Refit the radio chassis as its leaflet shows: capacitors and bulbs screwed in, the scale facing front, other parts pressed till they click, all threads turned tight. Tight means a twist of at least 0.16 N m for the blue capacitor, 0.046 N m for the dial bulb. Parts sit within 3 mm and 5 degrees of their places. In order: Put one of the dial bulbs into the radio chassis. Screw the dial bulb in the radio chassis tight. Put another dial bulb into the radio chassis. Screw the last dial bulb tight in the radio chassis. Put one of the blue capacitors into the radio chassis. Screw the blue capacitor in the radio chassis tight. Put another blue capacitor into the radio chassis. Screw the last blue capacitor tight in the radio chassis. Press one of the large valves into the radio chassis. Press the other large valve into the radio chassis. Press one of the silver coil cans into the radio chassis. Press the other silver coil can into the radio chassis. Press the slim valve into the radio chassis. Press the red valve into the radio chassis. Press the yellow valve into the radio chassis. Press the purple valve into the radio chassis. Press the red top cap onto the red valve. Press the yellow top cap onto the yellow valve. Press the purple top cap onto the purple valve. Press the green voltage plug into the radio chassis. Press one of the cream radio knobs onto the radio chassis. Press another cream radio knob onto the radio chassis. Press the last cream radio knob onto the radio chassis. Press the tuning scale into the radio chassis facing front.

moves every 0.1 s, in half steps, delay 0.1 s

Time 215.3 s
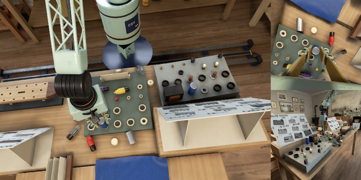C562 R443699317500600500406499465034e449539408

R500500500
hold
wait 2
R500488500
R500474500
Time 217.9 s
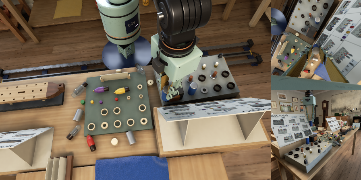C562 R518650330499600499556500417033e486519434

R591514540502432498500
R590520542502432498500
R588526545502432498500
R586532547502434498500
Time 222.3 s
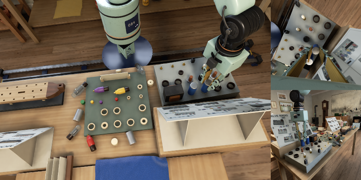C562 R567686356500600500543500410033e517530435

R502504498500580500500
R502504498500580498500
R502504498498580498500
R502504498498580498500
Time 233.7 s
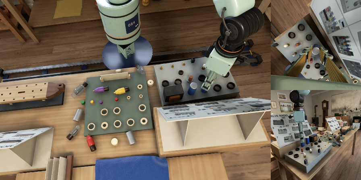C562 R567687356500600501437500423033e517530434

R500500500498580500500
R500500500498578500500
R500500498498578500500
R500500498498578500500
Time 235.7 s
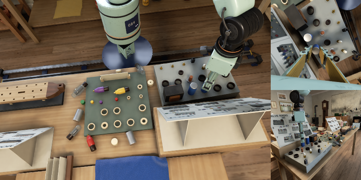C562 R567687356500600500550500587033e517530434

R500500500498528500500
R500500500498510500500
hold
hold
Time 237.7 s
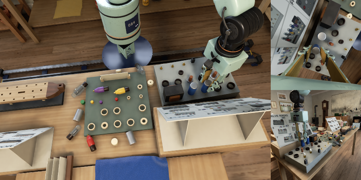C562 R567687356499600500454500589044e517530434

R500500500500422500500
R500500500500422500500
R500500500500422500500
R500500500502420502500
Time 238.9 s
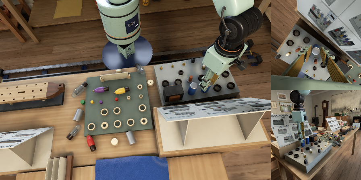C562 R567687356500600499426499433044e517530435

R500500500500420502500
R500500500502422500500
R498500500502422500500
R500500500500422500500
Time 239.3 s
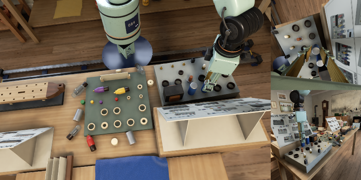C562 R567687356500600500478500403044e517530434

R502500500500422500500
R500500500500422500500
R500500500500422500500
R500500500500420500500
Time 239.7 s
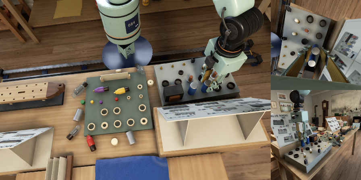C562 R567687356500600500537500407044e517530434

R500500500500420500500
R500500500500422500500
R500500500500422500500
R500500500500422500500
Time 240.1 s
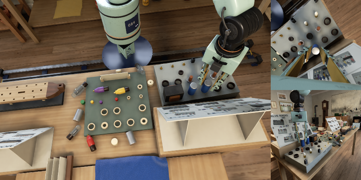C562 R567687356500600500584500445044e517530434

R500500500500422500500
R500500500500422500500
R500500500500422500500
R500500500500434500500
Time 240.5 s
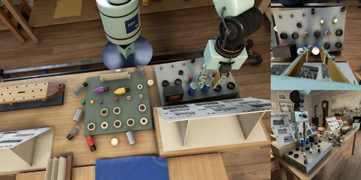C562 R567687356500600500600500495044e517530434

R500500500500452500460
R500500500500474502460
R500500500500492500460
R500500500500500500460
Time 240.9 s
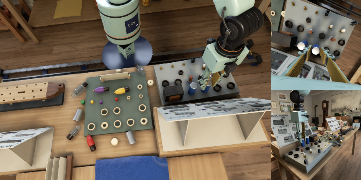C562 R567687356499600500594501534037e517530434

R500500500500500500490
R500500500500500500490
R500500500500500500490
hold
hold
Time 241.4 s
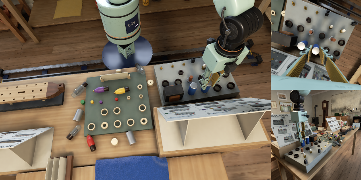C562 R567687356499600500594501534034e517530435

hold
hold
R500500500500516500500
R500500500500534500500
R500500500500556500500
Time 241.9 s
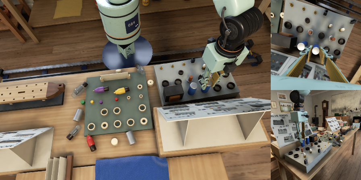C562 R567687356500600500597501526034e517530434

R500500500500572500500
R500500500500578500500
R500500500500578500500
R500500500500578500500
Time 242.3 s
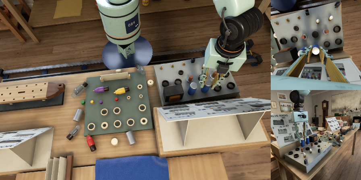C562 R567687356499600500596501472034e517530434

R500500500500578500500
R500500500500578500500
R500500500498580500500
R500500500498580500500
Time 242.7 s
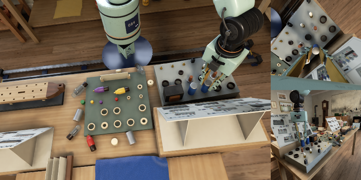C562 R567687356499600500563500422034e517530434

R500500500500578500500
R500500500500578498500
R500500500498580498500
R500500500498580500500
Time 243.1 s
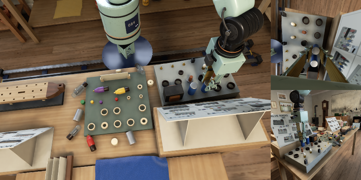C562 R567687356500600500507500400034e517530434

R500500500498578500500
R500500500498578500500
R500500500498578500500
R500500500498578500500
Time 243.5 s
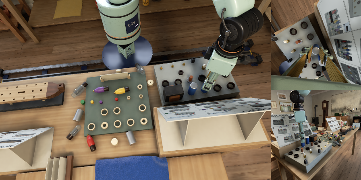C562 R567687356500600501455500411034e517530434

R500500500498578500500
R500500500498580500500
R500500498498580500500
R500500498498578502500
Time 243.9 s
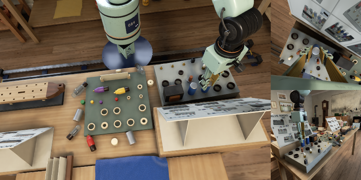C562 R567687356500600500409500459034e517530434

R500500498498578502500
R500500500498578500500
R500500498498580500500
R500500498500580502500
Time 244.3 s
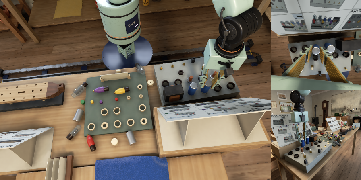C562 R567687356500600500402500518034e517530434

R500500498500578500500
R500500498500578500500
R500500498500578500500
R500500498500578500500
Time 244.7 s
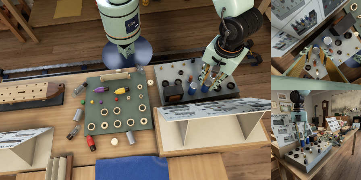C562 R567687356500600500430500571034e517530434

R500500498500580500500
R500500500498580500500
R500500498500578500500
R500500498500578500500
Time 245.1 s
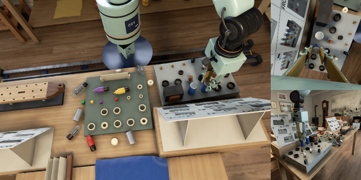C562 R567687356500600500484500599034e517530434

R500500500498580500500
R500500500498580500500
R500500500498578500500
R500500500498566500500
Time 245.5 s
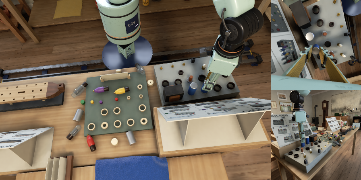C562 R567687356500600500536500593034e517530434

R500500500498550500500
R500500500498530500500
hold
hold
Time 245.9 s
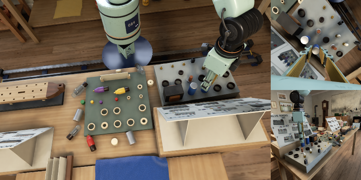C562 R567687356500600500570500572034e517530434

R500498500498500500510
hold
hold
R500500500
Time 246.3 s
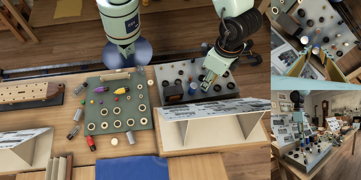C562 R567687355500600500570500572043e517530434

hold
R500500500500490500500
R500500500500474500500
R500500500500454500500
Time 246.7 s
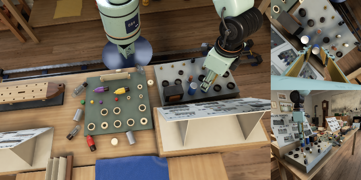C562 R567687356500600499565501576044e517530434

R500500500500434502500
R500500500500424502500
R500500500502420500500
R498500500502420500500
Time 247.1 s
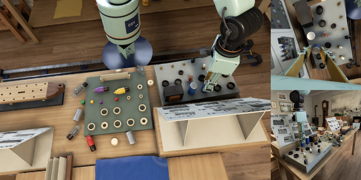C562 R567687356499600499520501598044e517530434

R498500498500420500500
R500500500500422500500
R500500500500422500500
R500500500500420500500
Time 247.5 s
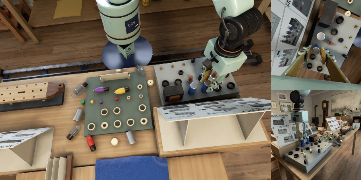C562 R567687355500600500460500592044e517530434

R500500500500420500500
R500500500500422500500
R500500500500432502500
R500500500500450502482
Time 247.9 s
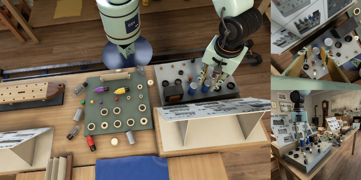C562 R567687355500600499415500553044e517530434

R502500500500472500500
R500500500500490500500
hold
hold
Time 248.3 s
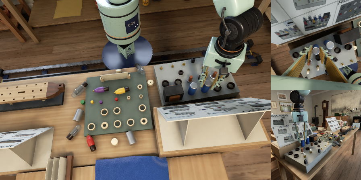C562 R567687356499600499407500536034e517530434

hold
R500500500500516500500
R500500500500534500500
R500500500500554500500
R500500500500572500500
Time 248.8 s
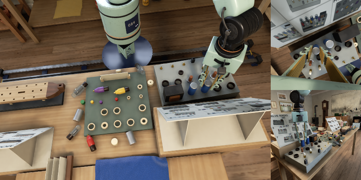C562 R567687356499600499412500548034e517530434

R500500500500578500500
R500500500500578498500
R500500500500580498500
R500500500500580500500
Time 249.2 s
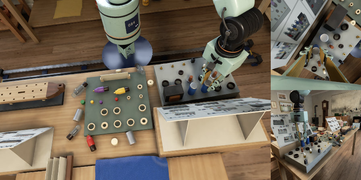C562 R567687356499600500452500588034e517530434

R500500500498580500500
R500500500498580500500
R500500500498580500500
R500500500498572500500
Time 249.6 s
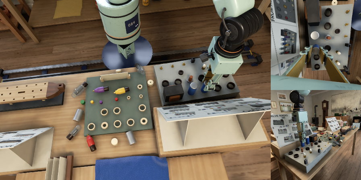C562 R567687356499600500504500600034e517530434

R500500500498556498500
R500500498500542500500
R500500500500534500500
R500500500500530500500
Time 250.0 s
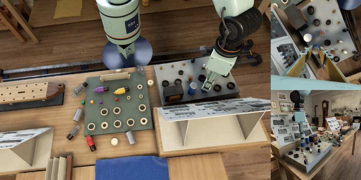C562 R567687356500600499549501587034e517530434

R500500500500530500500
R500500498500524500500
R500500498500512500500
hold
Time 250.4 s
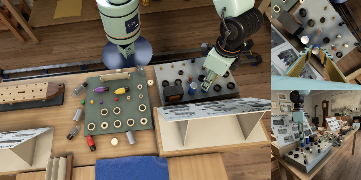C562 R567687356499600500568500574034e517530434

hold
R500500500500502500511
hold
hold
hold
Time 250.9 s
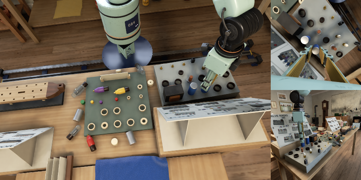C562 R567687356499600500568500573034e517530434

hold
hold
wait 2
R500490500
R500476500
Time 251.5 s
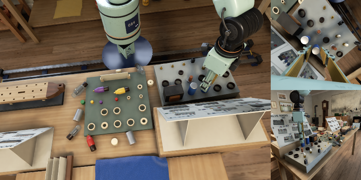C562 R567687356499600500569500572045e517530434

R500454500
R500436500500500500511
R490418502502492502500
R477414506505480503500
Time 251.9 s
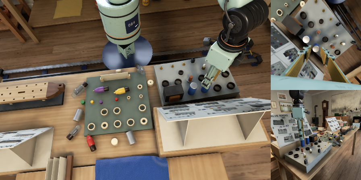C562 R567680356500600500569501572045e515526438

R455422509509462505500
R438434516515446508500
R428454518519436507500
R426472520521434507500
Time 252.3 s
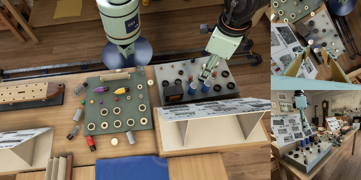C562 R558661358496600504547498588056e508519443

R425486522521434505500
R427494524523434504500
R427500526525434502500
R429508527526434500500
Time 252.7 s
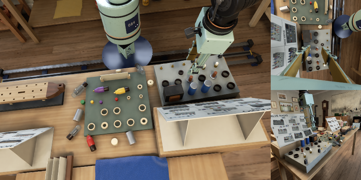C562 R542656363490598514499486599056e502517443

R428512530528436498500
R432516529528436496500
R434518529529436493500
R434520533531438491500
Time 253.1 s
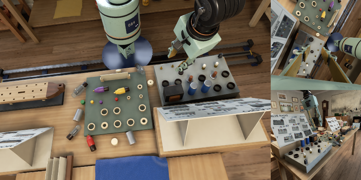C562 R527658369484595525452470583056e498518440

R434526533531440489500
R435528535530440487500
R439534536532440483500
R439536538534442482500
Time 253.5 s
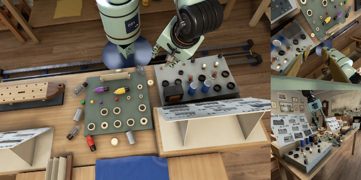C562 R513663376479591536418463544056e494520435

R439540538533442481500
R443544537533444479500
R445550539533448477500
R451556536531452477500
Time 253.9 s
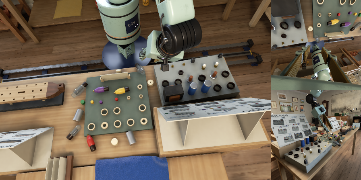C562 R502670383476585546404471502056e491524429

R457558533527458478500
R466562526521466482500
R479558520514478488500
R490552512509488493500
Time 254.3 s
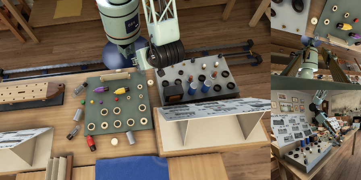C562 R491685391473578556408495462056e490531420

R495538505
R498526500
R500510500
hold
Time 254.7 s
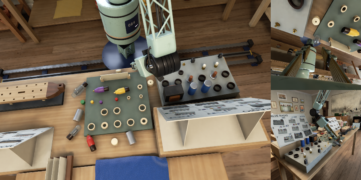C562 R489693393472576558410500457056e491537415

hold
hold
hold
hold
hold
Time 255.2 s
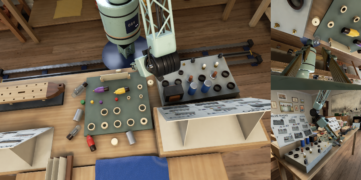C562 R489694393472577558410500457056e491537415

R500508500
R500516500
R500530500
R500542500
R502548500
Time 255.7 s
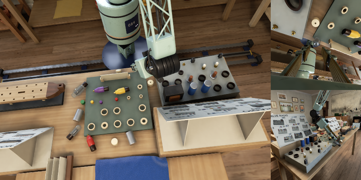C562 R489697393472577558410500457056e491539413

R500544500
R500532500
R500520500
R500510500
